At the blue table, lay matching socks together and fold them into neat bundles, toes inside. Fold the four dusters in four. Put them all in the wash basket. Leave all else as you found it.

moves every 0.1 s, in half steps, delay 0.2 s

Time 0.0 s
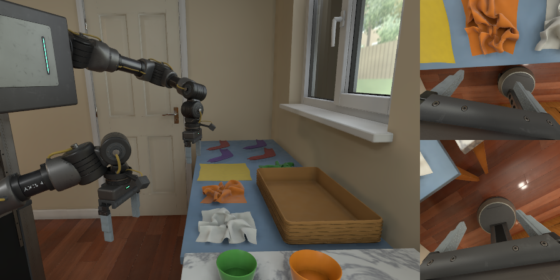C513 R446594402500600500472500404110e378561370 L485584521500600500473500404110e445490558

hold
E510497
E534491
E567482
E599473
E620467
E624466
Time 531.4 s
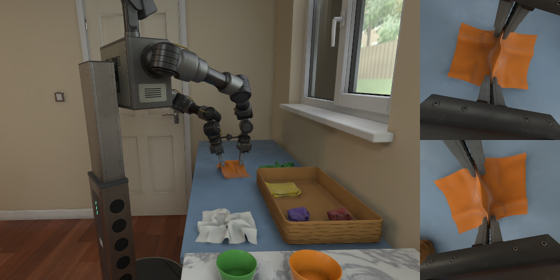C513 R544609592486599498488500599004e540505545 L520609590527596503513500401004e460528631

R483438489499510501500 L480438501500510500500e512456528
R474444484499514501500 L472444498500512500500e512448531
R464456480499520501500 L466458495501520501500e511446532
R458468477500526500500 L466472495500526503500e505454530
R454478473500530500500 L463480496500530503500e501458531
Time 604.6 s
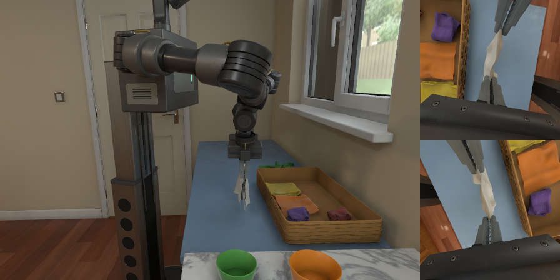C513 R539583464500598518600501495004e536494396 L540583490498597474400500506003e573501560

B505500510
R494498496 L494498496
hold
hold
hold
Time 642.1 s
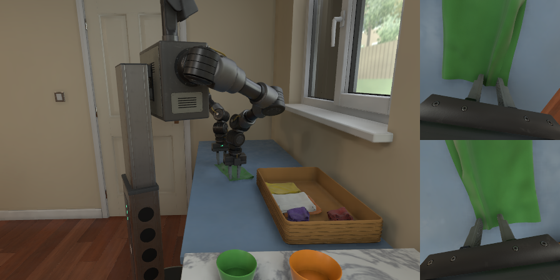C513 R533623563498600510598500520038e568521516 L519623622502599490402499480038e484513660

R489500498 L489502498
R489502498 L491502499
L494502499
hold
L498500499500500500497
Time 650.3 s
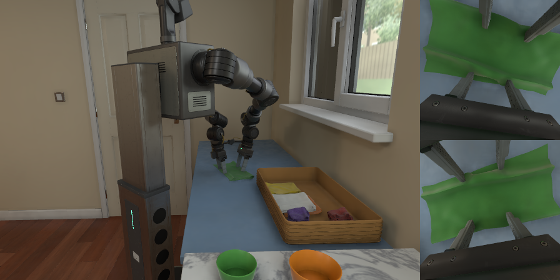C513 R544623595474596493475500597070e569516552 L520623590517598506531500405070e477529633

hold
R500502500 L500502500
hold
R499504498 L500504500
L500506500
R502504499 L499506498
hold
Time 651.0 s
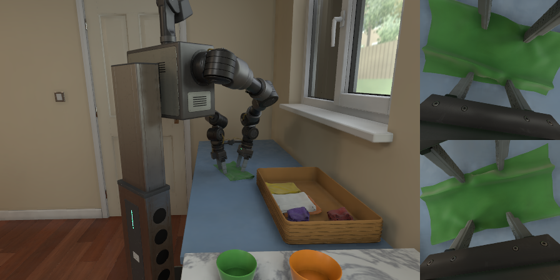C513 R544623595474596493475500597070e569516552 L520624590517598506531500405070e477529633

L498506501
R500504500
hold
hold
hold
hold
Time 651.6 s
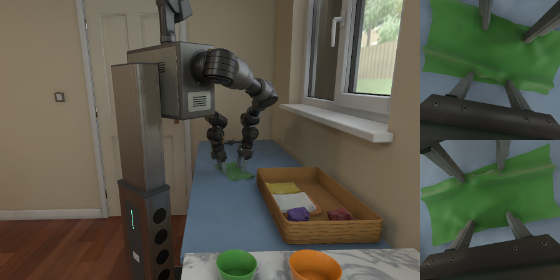C513 R544623595474596493475500597070e569516552 L520624590517598505531500405070e477530633

R500502500500500500490 L500506500500500500490
R500504500500500500490 L500506500500500500490
R500504500500500500490 L498504501500500500490
R500504500500500500490 L498504501500500500490
R500504500500500500490 L498506501500500500490
R500506500500500500490 L498506501501498502490
R500504500500500500490 L497504500501498502490
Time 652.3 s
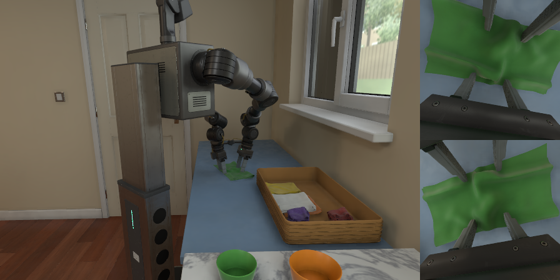C513 R544623595474596493475500597051e569516552 L520624590518598505531500405060e477530633

R500504500500500500490 L500506500498500501490
R501506502500500500490 L498506501498500501490
R501506502500500500490 L498504501500500500490
R500504500500500500490 L498506501500500500490
R502504499500500500490 L500506500500500500490
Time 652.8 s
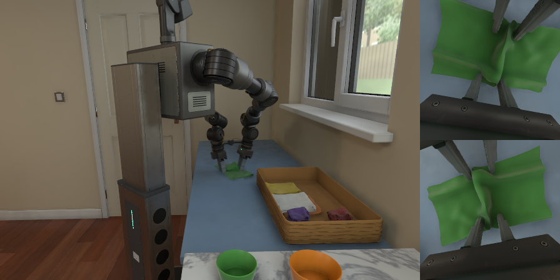C513 R544623595474596493475500597027e569516552 L520624590517598505531500405030e477530633

R502506499500500500490 L500506500501500502490
R502506499500500500491 L500504500501500502490
R502504499500500500494 L498504501500500500492
R502506499500500500495 L500506500498500501494
hold
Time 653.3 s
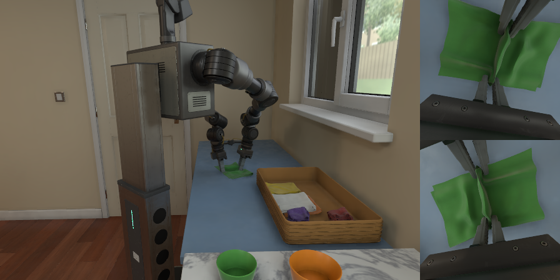C513 R544623595474596494475500597006e569516552 L520624590517598506531500405007e477530633

hold
R503504500 L500504500500500500500
R503504500500500500490
L500506500500500500490
R500506500
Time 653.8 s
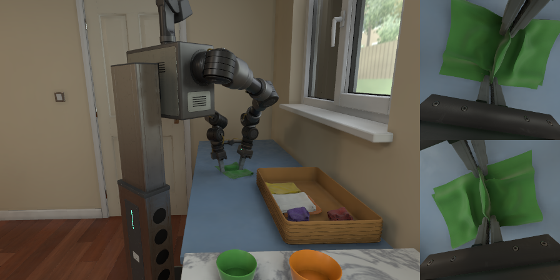C513 R544623595474596494475499597004e569516552 L520624590517598506531500405005e477530633

hold
R500504500
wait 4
R501494502497500500500 L500494500498502501500
R501482502 L500482500498504501500
R501466502500502500500 L500464500498506501500
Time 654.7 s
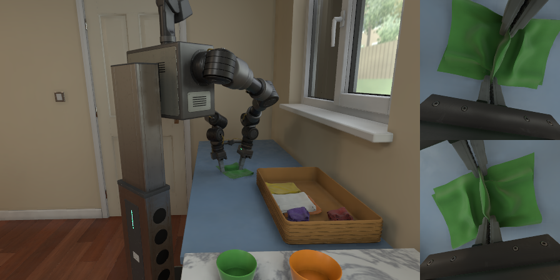C513 R544623595474596494475500597003e569516552 L520623590517598506531500405004e477530633

R499454498500504500500 L498452501500506500500
R500444497 L500442500500508500500
R500442497497502500500 L500442500500510503500
R500440497499508498500 L500440503500514503500e513450513
R499440496500514500500 L498438504500516500500
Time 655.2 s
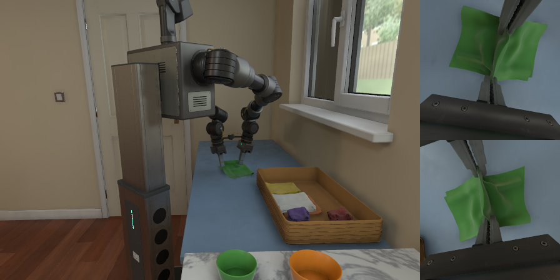C513 R545612595474596494477500597003e574507550 L520612590518598504525500403004e478522637

R498440491498516501500 L498438504500518500500e506444518
R497440490498518501500 L497440502500520500500e511430517
R495440487500520500500 L494442505500520500500e507430515
R492444481500522500500 L491444505500522500500
R488454479500526500500 L490456503498526501500
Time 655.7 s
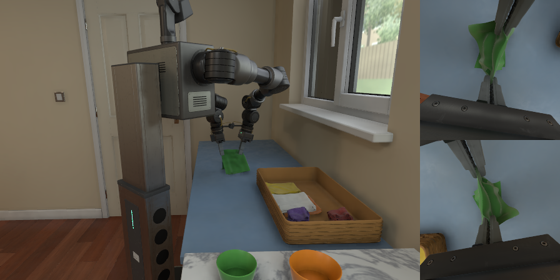C513 R544597594474596497490501600003e583498545 L519596591518598502510500400004e480506641

R486468478498530501500 L488468501498530501500
R482474476498532501500 L487474500500532500500
R479478473500532500500e520494477 L484478500500532500500
R477482470500532500500 L482482499500534500500
R475484471500532500500 L480484498500534500500
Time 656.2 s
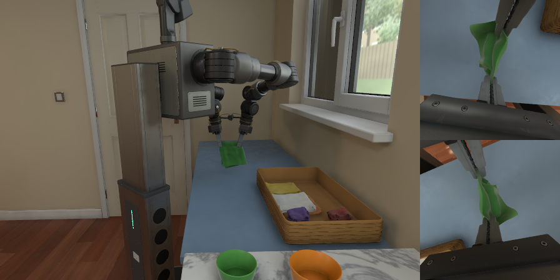C513 R540586588474596503516501599003e589494537 L516587592518598497485500401004e477498645

R473488473500534500500 L480488498500534500500
R469490473500534500500 L483490498500534500500
R468494472498532501500 L483494498500532500500
R466498473498532501500 L482496499500532500500
R465498474500534500500 L479498499498534501500e486494508
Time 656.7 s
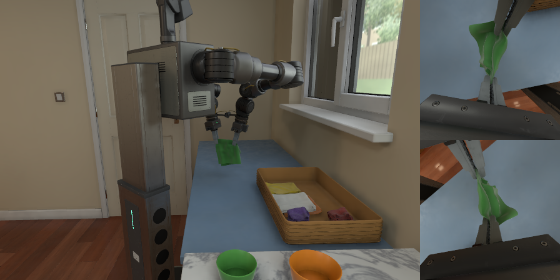C513 R533583580476596512547500588003e592496533 L511583591516598491453500412004e473496648

R464498477500532500500 L480498498498532501500e487492510
R467498477500528500500 L483498498500528500500
R475500481499524498500 L486500498500524500500
R483500485499518498500 L490500500500518500500
R487500490500512500500 L493500501500512500500
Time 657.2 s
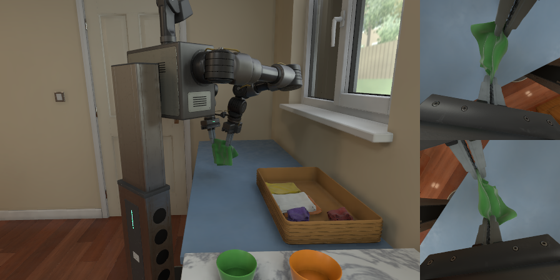C513 R525582574480596518567500574003e590498536 L507582591513598487433499426004e470495650

hold
L499500498500502500500
R502500499
R502500499500502500500
hold
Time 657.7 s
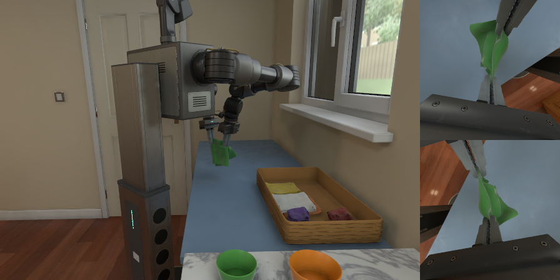C513 R523582573482596519572500569003e589499537 L506583591512598486427499431004e469495650

hold
hold
hold
hold
hold
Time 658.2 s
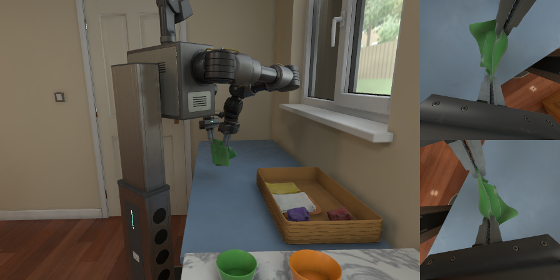C513 R523582572482596519573500569003e589499537 L506583591512598486427499431004e469495650

hold
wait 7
B500500494
B500500483
B500500471
B500500460
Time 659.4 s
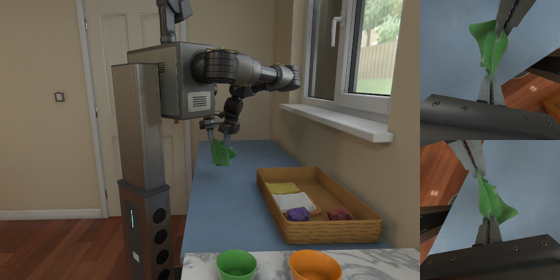C513 R524582571483597519575500566003e590499534 L508583589512598486425499433004e472495650

L503498497 B500500449
L503498497500502500500 B500500439
R500500497 B500500432
B500500427
R500500497 B500500423
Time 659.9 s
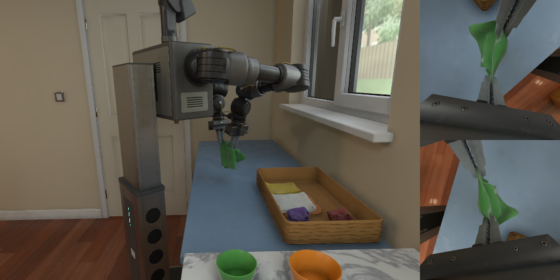C513 R534582557486596523586500551003e592499507 L522582578509598484414499449004e499495644

B500500421
L498500499 B500500421
B500500424
B500500428
B500500432
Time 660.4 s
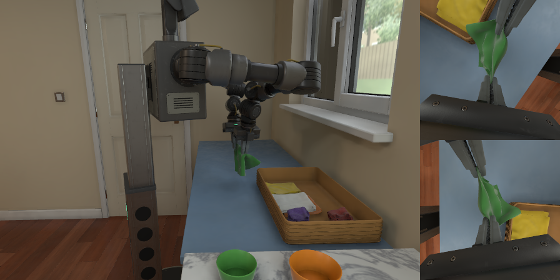C513 R544582529494596526598500522003e584499468 L539583554503598482402499478004e535495626

B500500440
B500500449
B500500459
B500500470
R499500504 L499500504 B500500482
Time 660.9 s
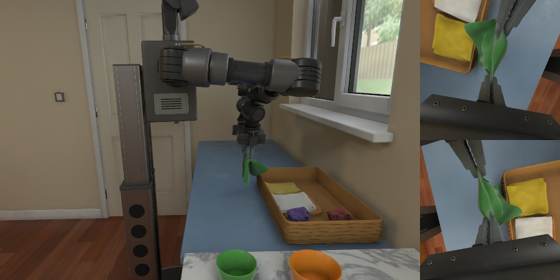C513 R546582513499596527600500504003e572499442 L545583538500598482400499497004e557495607

hold
L499500504
hold
hold
hold
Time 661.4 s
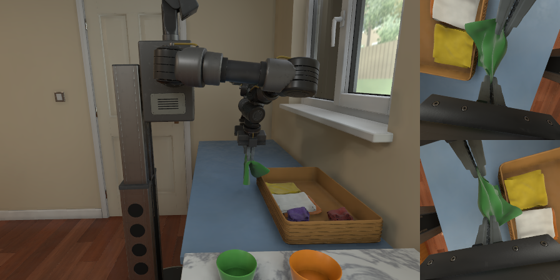C513 R546582510500596526600500501003e570499439 L546583535499598482400499500004e560495604

hold
hold
hold
hold
R490502500501500506500 L490500500501500506500
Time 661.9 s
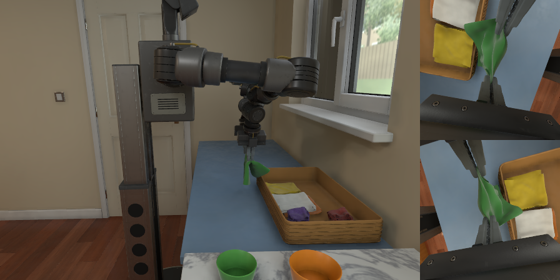C513 R546582510500596526600500501003e570499439 L546583535499598482400499500004e560496604

R478502501500500514500 L478502501500500514500
R467504503501500522500 L467504501501500522500
R463506504500500528500 L461506504500500528500
R461512504501500533500 L461512504499500530500
R465518503501500533500 L467518503499500530500
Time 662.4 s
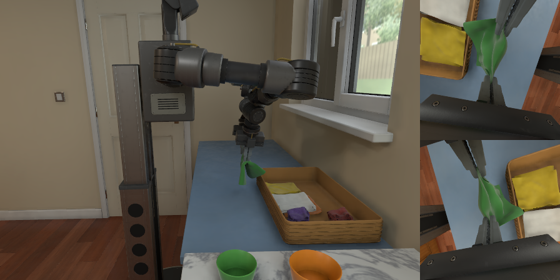C513 R540583511486595526599514501003e570502437 L540583536485597482401485499004e559498605

R473528502501500531500 L473528502499500530500
R484534499500500528500 L482534501499500530500
R488532498498500524500 L488532500500500524500
R492522501499500518500 L492522501499500516500
R496510501 L496510499501500508500
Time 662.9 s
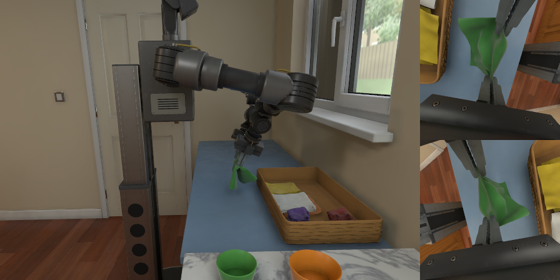C513 R534590511461588526592540501003e567511435 L533590536461590482408460499004e558506606

hold
hold
hold
R500500500
hold
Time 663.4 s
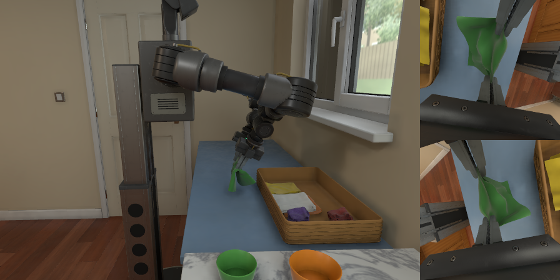C513 R533592511458587526590543501003e567512435 L533592536458589482410457499004e558507605

hold
hold
hold
hold
hold
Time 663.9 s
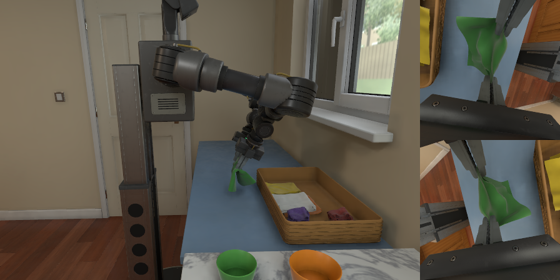C513 R533592511458587526590543501003e567512435 L533592536458589482410457499004e558507605

hold
R508504499 L508502501
R516506499 L516506501
R526508500 L526508500
R534510501 L534510501
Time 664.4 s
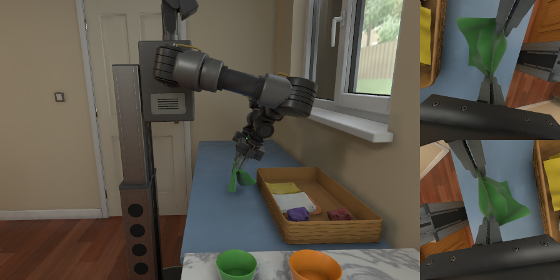C513 R535593511458587526590543501003e567513435 L535593536458589482410457499004e558507605

R540512500 L540512500
R543510499 L542512501500500498500
R545508499501500496500e505486507 L544508501499500494500e506488487
R547506499499500492500 L546504501499500492500
R548504502500500490500 L547504499499500492500
